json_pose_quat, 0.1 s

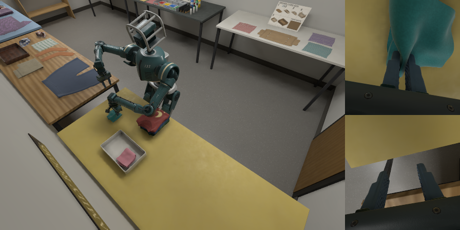R 329 -279 155, 0 0 -100, 100 -1 0, 45. L 438 -54 37, 2 -14 -99, 1 -99 14, 10. Base. Camera 790 895 1125, -46 -41 -78, -65 76 -2
{"right": {"position": [0.329, -0.279, 0.155], "rotation": [0.000, 0.710, 0.704, 0.001], "gripper": 0.045}, "left": {"position": [0.438, -0.054, 0.037], "rotation": [0.069, 0.998, 0.005, 0.012], "gripper": 0.010}, "base": [0.000, 0.000, 0.000]}

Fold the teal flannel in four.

{"left": {"position": [0.437, -0.059, 0.036], "rotation": [0.125, 0.992, 0.005, 0.014], "gripper": 0.005}}
